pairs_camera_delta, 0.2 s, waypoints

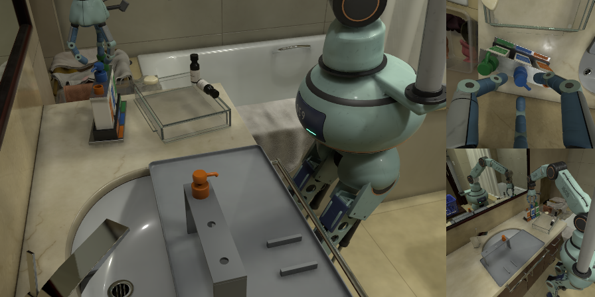R -323 -237 1117, 2 82 57, -3 57 -82, 50, tips 0 -33 146, 28 16 146, -28 17 146. Base. Camera 1413, -1 -82 -57

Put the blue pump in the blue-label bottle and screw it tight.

position x=+0 y=+0 z=+0 rotation rx=+0.0 ry=-0.3 rz=-0.2 grip=+1 thumb thumb_x=+0 thumb_y=+0 thumb_z=-1 index index_x=+0 index_y=+0 index_z=-1 middle middle_x=+0 middle_y=+0 middle_z=+0 | base forward=+0 left=+0 turn_left=+0.0
